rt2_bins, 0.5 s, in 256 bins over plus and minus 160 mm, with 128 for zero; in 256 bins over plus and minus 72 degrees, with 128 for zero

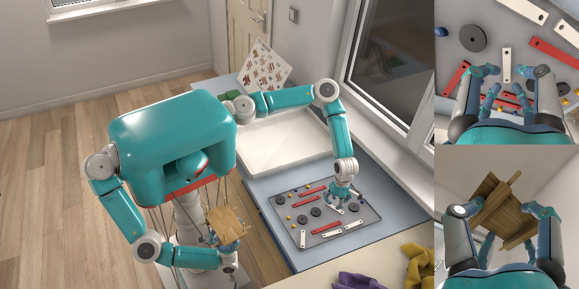R 384 0 303, -1 0 100, 100 0 1, 93, tips 0 -53 123, 39 0 123, 0 53 123, -41 0 124. L 367 523 51, 0 0 -100, 87 -49 0, 36, tips 0 26 122, 23 0 122, 0 -23 122, -23 0 122. Base. Camera 919 -254 1203, -66 31 -68, 48 88 -6

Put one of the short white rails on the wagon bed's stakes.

0 128 128 128 128 128 128 96 128 128 128 128 128 128 128 128 128 128 128 128 130 128 111 128 128 129 173 128 128 128 128 128 128 128 128 128 128 128 128 128 128 128
